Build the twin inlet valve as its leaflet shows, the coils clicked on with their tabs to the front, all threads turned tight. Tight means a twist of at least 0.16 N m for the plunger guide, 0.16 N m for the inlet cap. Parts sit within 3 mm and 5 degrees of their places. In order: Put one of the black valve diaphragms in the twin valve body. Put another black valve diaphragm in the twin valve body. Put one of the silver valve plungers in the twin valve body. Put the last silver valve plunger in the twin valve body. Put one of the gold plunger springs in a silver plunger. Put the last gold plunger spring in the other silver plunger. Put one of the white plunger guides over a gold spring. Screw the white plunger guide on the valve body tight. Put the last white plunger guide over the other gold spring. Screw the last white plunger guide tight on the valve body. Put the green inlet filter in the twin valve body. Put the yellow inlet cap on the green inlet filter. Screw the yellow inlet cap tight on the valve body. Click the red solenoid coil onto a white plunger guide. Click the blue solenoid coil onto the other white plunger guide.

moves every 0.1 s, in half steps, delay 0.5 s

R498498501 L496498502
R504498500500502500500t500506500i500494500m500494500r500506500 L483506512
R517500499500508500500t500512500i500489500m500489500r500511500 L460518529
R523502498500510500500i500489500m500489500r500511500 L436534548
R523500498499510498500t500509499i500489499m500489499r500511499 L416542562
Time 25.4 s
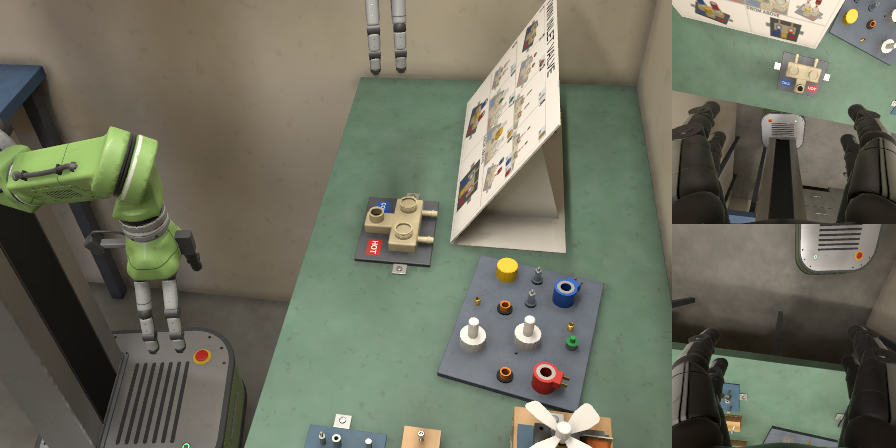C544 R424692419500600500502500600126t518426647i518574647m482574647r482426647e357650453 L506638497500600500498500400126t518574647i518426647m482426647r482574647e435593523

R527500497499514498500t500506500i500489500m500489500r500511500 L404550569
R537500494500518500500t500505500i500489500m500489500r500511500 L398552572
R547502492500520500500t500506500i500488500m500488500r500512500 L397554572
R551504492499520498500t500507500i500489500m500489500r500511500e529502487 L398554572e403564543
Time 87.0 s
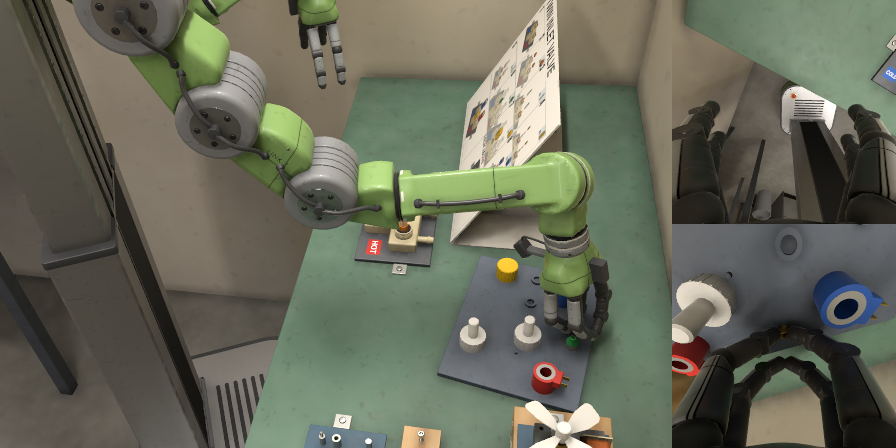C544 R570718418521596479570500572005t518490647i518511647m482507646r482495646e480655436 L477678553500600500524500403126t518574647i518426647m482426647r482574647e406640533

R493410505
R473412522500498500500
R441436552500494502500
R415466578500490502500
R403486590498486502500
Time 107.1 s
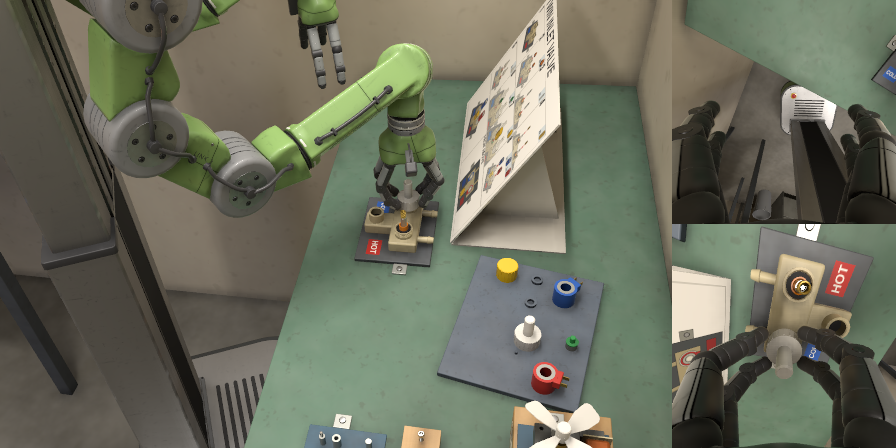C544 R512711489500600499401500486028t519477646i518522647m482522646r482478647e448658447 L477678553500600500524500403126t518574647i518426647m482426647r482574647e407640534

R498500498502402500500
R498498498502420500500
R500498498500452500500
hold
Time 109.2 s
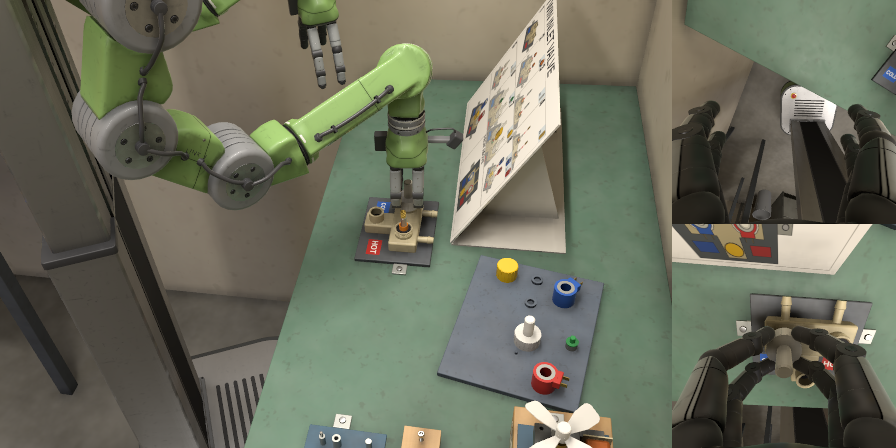C544 R512711489500600500473500404014t519484646i518515646m482515646r482485646e448655447 L477678553500600500524500403126t518574647i518426647m482426647r482574647e407640533

R500498498500612500500
R500498498500612500500
R498498498500612500500
R498498498500614500500
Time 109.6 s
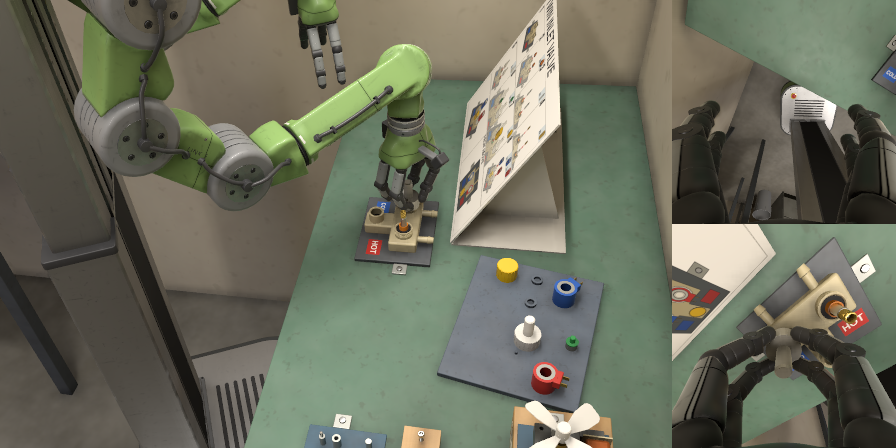C544 R512711489500600500416500445014t519485646i518514646m482515645r482485646e447654447 L477678553500600500524500403126t518574647i518426647m482426647r482574647e407640534

R498498498500614500500
R498498498500612500500
R498498498500612500500
R498498498500614500500
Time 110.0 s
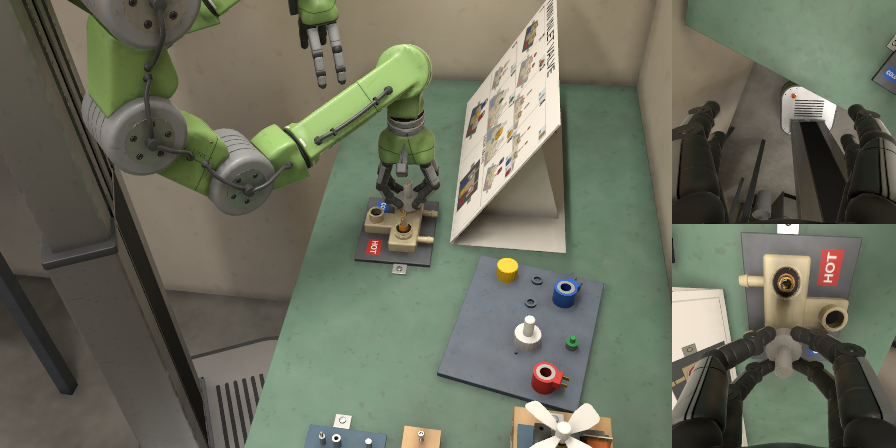C544 R512711489500600500403500525014t519485645i518515646m482515645r482485646e448657447 L477678553500600500524500403126t518574647i518426647m482426647r482574647e407640534

R498498498500614500500
R498498498500612500500
R498498498500612500500
R498498498500612500500
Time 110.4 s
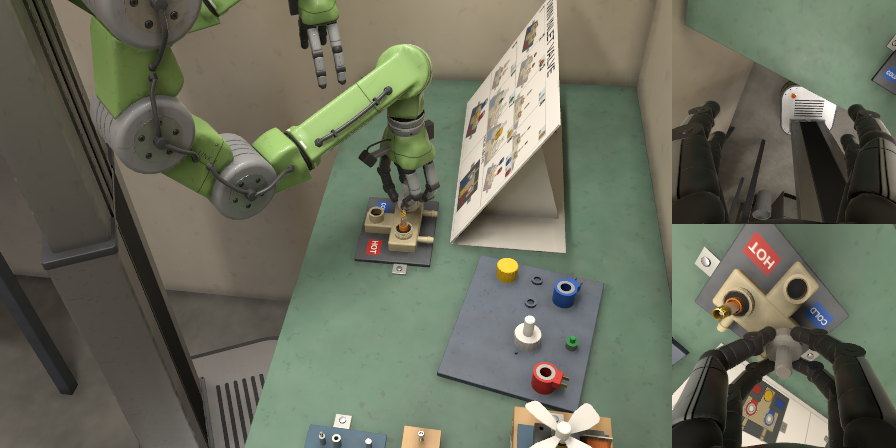C544 R512711489500600500462500593013t519485645i518515646m482515646r482485646e448659447 L477678553500600500524500403126t518574647i518426647m482426647r482574647e407640534

R498498498502614500500
R498498498502610500500
R498496498500598500500
R498496498500580500500
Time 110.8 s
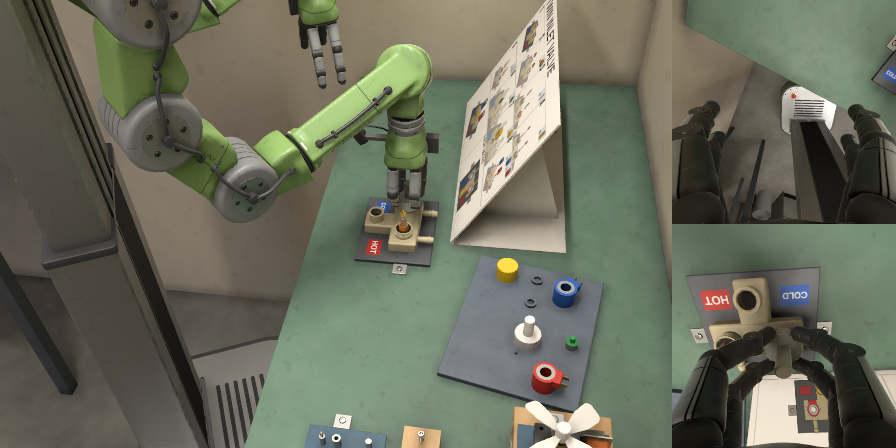C544 R512711489500600500543500590013t519485645i518515646m482515646r482485646e448661447 L477678553500600500524500403126t518574647i518426647m482426647r482574647e407640534

R498498500500548500500
hold
hold
hold
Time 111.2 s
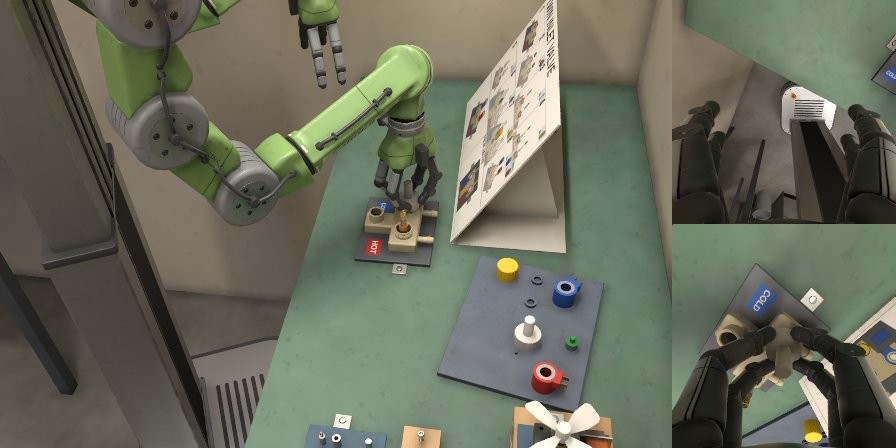C544 R512711489500600500594500533014t519485645i518515646m482515646r482485646e448663447 L477678553500600500524500403126t518574647i518426647m482426647r482574647e407640534

hold
hold
R498496500
hold
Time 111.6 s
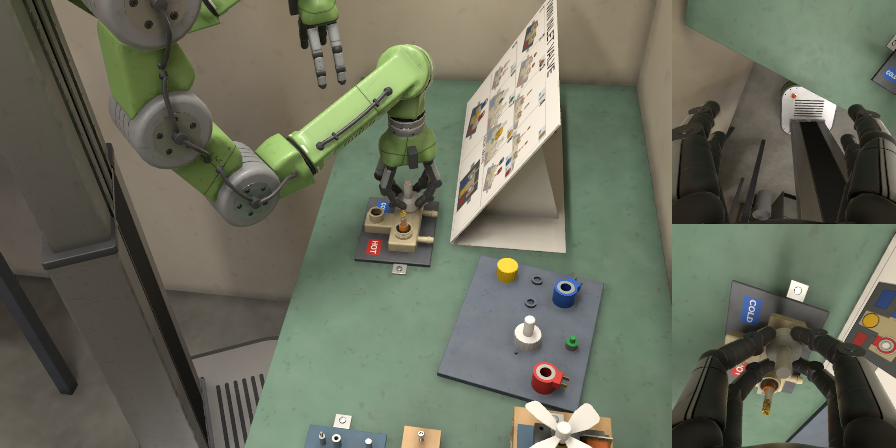C544 R512711489500600500599500512013t519485645i518515646m482515646r482485646e449663448 L477678553500600500524500403126t518574647i518426647m482426647r482574647e407640533

hold
Rt499507497i500488495m500489496r500512495
Rt500501500i500499500m500499500r500501500
Rt500499500i500501500m500501500r500499500
R496496501500496500500t500499500i500501500m500501500r500499500
R498498500500474500500t500498499i500502499m500501499r500499499
R498498500500448500500t500498499i500502499m500502499r500498499
R498498500500418500500t500497499i500502499m500503499r500497499
R498498500500396500500t500499500r500498500
R498500498500386500500i500501500m500502500r500499500
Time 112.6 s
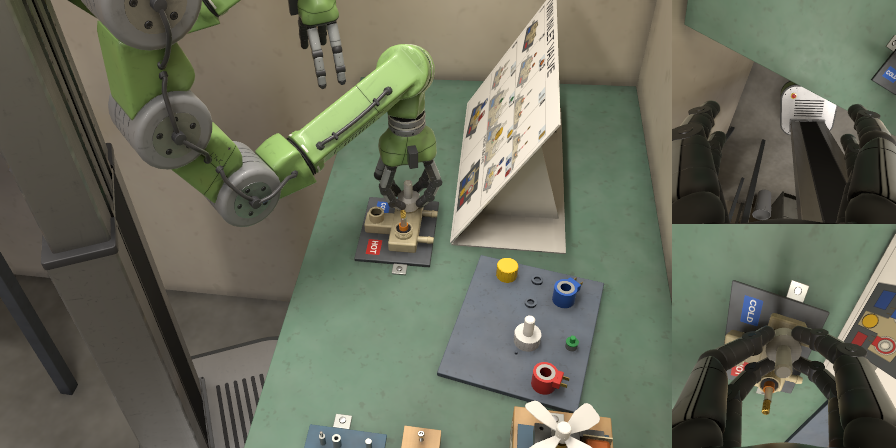C544 R512711489500600500599500513017t519483646i518516647m482517646r482484647e449663448 L477678553500600500524500403126t518574647i518426647m482426647r482574647e407640533

R498500498500384500500m500500501
R498500498500384500500t500499501i500502501m500500501r500499501
R498500498500384500500
R498498498500384500500m500501500r500499500
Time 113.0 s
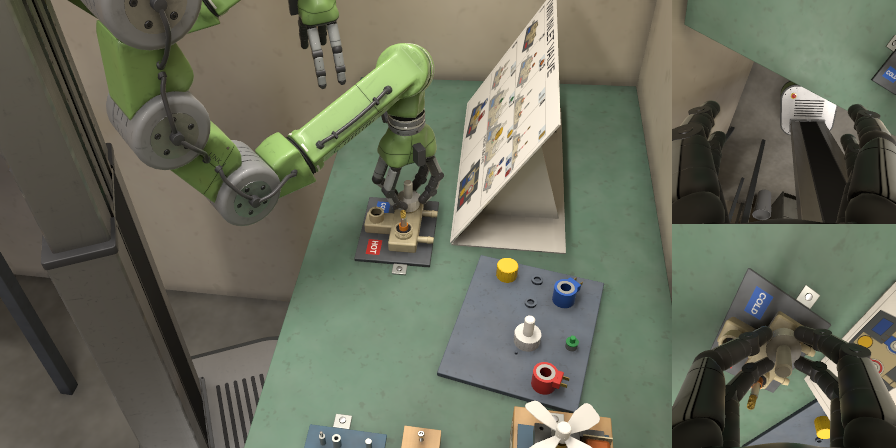C544 R512711489500600500583500556022t519481645i518519646m482519645r482480646e449662448 L477678553500600500524500403126t518574647i518426647m482426647r482574647e407640534

R498498498500384500500t499499500m500501500
R498498500500384500500t499499500i500501500
R498500500500384500500
R498500498500384500500
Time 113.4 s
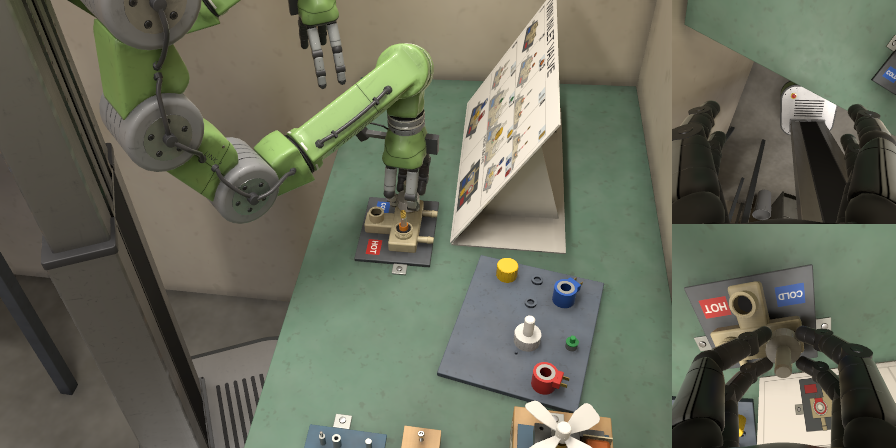C544 R512711489500600500513500599024t519480646i518520646m482520646r482479646e448661447 L477678553500600500524500403126t518574647i518426647m482426647r482574647e407640534

R498498498500386500500
R498498498500386500500
R498498500500384500500
R498498500500384500500
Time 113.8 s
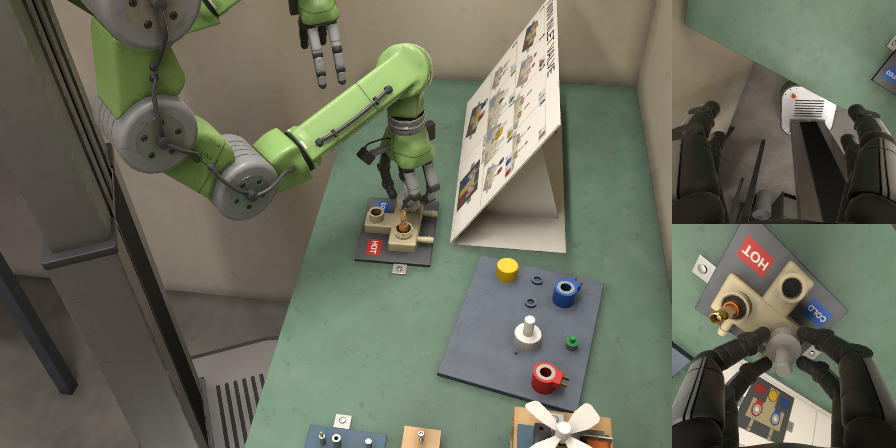C544 R512711489500600500433500574027t519479646i518521647m482521646r482478646e448659447 L477678553500600500524500403126t518574647i518426647m482426647r482574647e407640534

R498500498502384500500
R498500498502384500500
R498498498500384498500
R500498500500384498500
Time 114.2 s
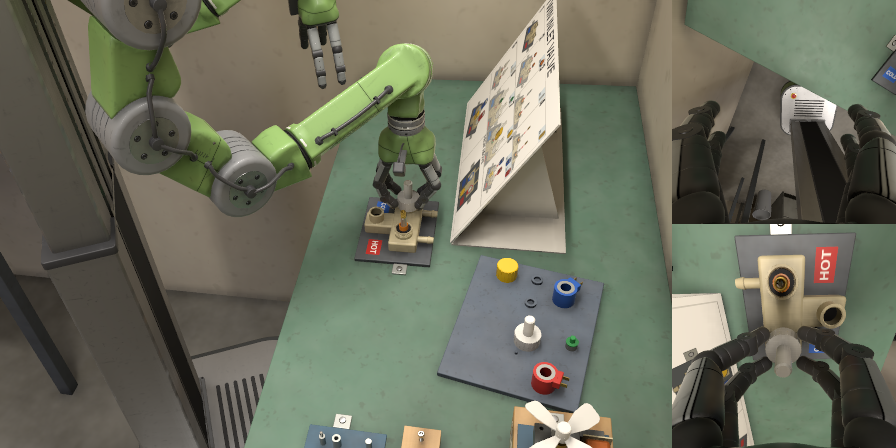C544 R512711489500600500400500499027t518479646i518522647m482521646r482478646e448657447 L477678553500600500524500403126t518574647i518426647m482426647r482574647e407640534

R498500498500386500500
R498498498500398500500
R498498498500418500500
R498500498500452500500
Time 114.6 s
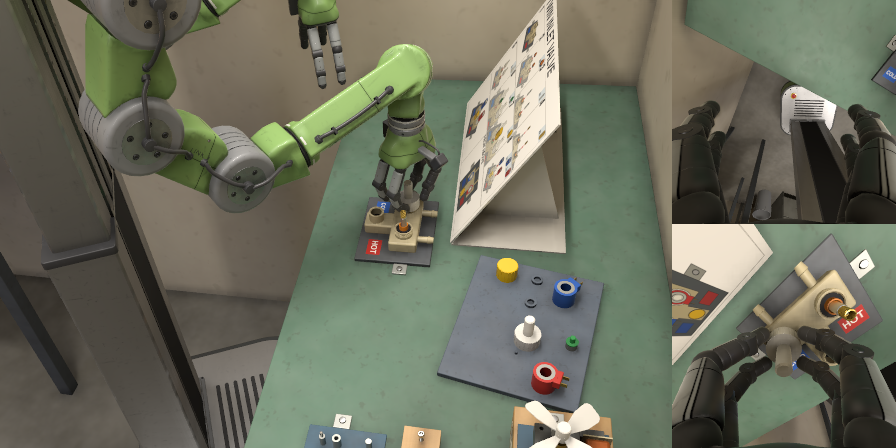C544 R512711489500600500428500431027t518479646i518522647m482521646r482478646e448655447 L477678553500600500524500403126t518574647i518426647m482426647r482574647e407640534

hold
R500498500502498500500
hold
R498498500500500500500
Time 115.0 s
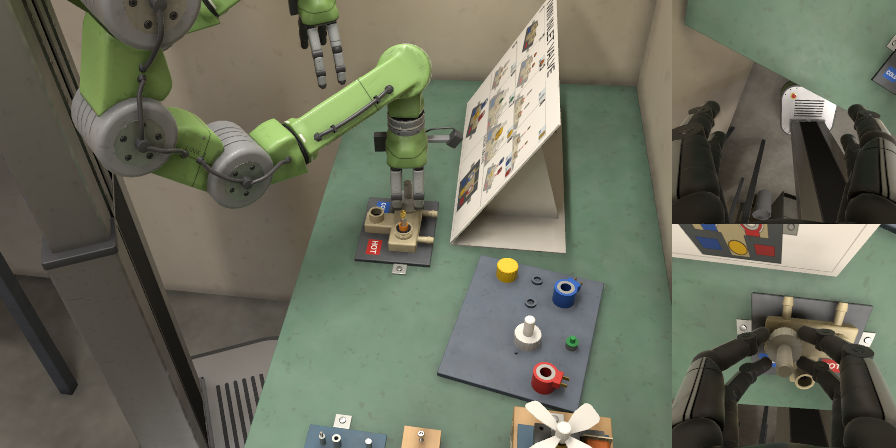C544 R512711489500600500508500400027t518479646i518522647m482521646r482478646e447653447 L477678553500600500524500403126t518574647i518426647m482426647r482574647e407640534

hold
Rt500502501i500497500m500498501r500502501
Rt500504501i500495500m500496501r500504501
Rt500504500i500495500
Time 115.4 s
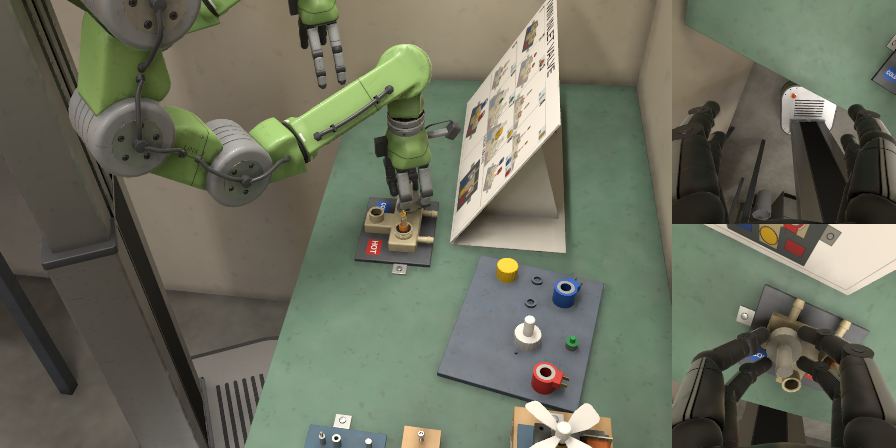C544 R512711489500600500522500402027t518479646i518522647m482521646r482478646e447653447 L477678553500600500524500403126t518574647i518426647m482426647r482574647e407640534

Rt500506500i500495500m500494500r500506500
Rt500506500i500499500m500493500r500506500
R498500498t500501499m500498499r500506499
R498500498500506500500t500504498i500493497m500493497r500506497
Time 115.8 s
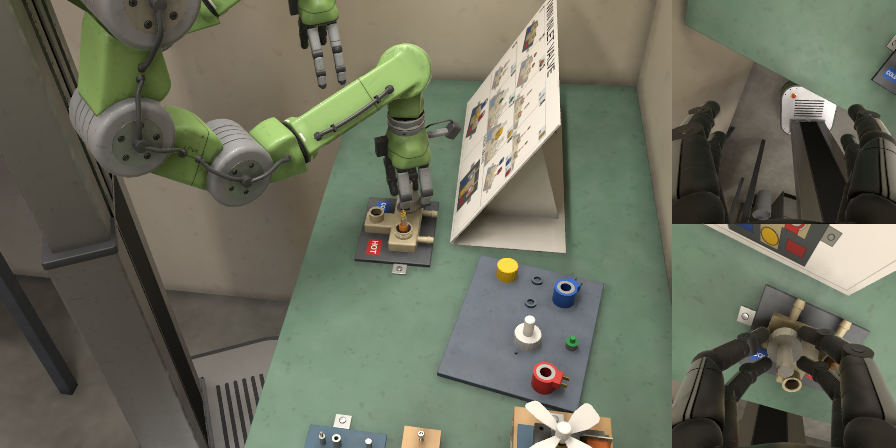C544 R512711489500600500522500402025t518479647i518521647m482521647r482479647e447652447 L477678553500600500524500403126t518574647i518426647m482426647r482574647e407640534

R498500498500526500500t500510495i500483493m500483492r500515493
R498500498500552500500t500517493i500475489m500475489r500522489
R498498498500582500500t500518492i500474489m500474488r500524489
R498498498500604500500i500476489
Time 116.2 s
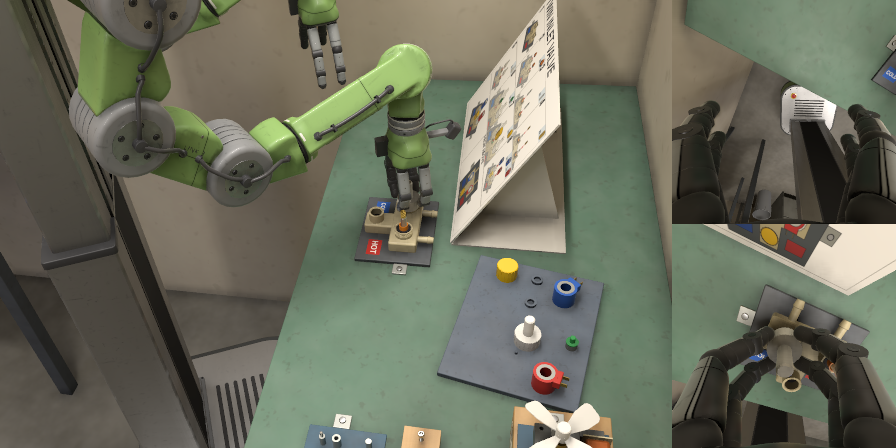C544 R512711489500600500522500402018t519484648i518518647m482517648r482484648e447652447 L477678553500600500524500403126t518574647i518426647m482426647r482574647e407640534

R498498500500614500500
R498498500500616500500m500477489
R498498500500616500500
R498498500500616500500
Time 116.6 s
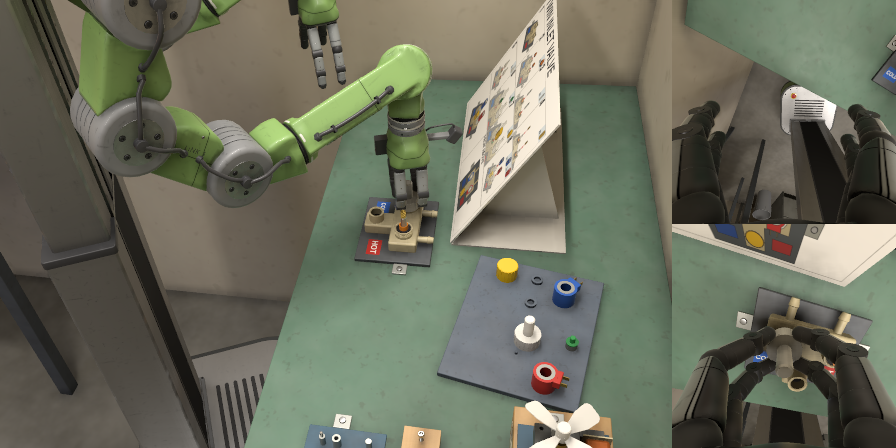C544 R512711489500600500503500400015t519485646i518516646m482515646r482486646e447653447 L477678553500600500524500403126t518574647i518426647m482426647r482574647e407640534

R498496498500616500500
R498496498500616500500
R498498498500616500500
R498498498500616500500
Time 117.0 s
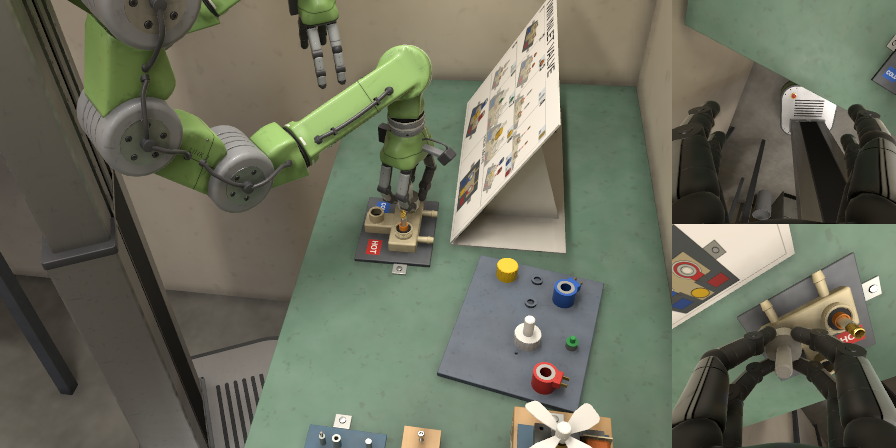C544 R512711489500600500423500436014t519485646i518515646m482514646r482486646e448656447 L477678553500600500524500403126t518574647i518426647m482426647r482574647e407640534

R498496498500616500500
R498498498500616502500
R498498498500616502500
R498496498500616500500
